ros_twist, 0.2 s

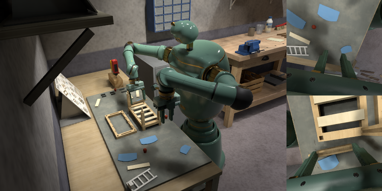R 422 -150 57, -1 24 -97, 100 6 1, 89. L 461 309 199, 1 0 -100, -100 0 -1, 32. Base. Camera 852 991 763, -33 -81 -48, -91 41 -7

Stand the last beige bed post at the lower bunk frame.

right_twist: {linear: {x: 0.147, y: -0.108, z: 0.021}, angular: {x: -0.05, y: -0.03, z: 0.96}}
right_gripper: {position: 0.079}
left_twist: {linear: {x: 0.000, y: 0.000, z: 0.000}, angular: {x: 0.00, y: 0.00, z: 0.00}}
left_gripper: {position: 0.032}
cmd_vel: {linear: {x: 0.000, y: 0.000}, angular: {z: 0.00}}
